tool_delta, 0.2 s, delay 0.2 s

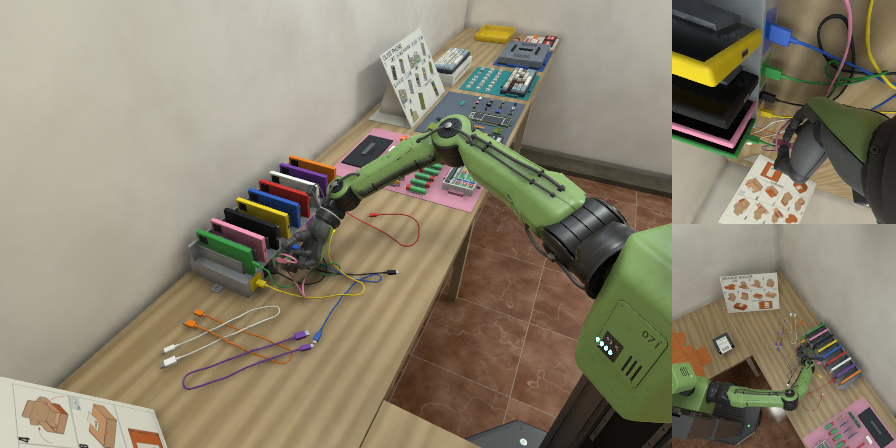R -144 689 719, -72 -8 -69, 2 99 -13, 1, tips 19 36 106, 19 59 108, 6 45 62, -10 43 55. Base. Camera 789, -2 63 78, 100 2 0

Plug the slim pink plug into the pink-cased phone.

R454499487505477513499t501506497i501494497m500500500r500501500 B500500500
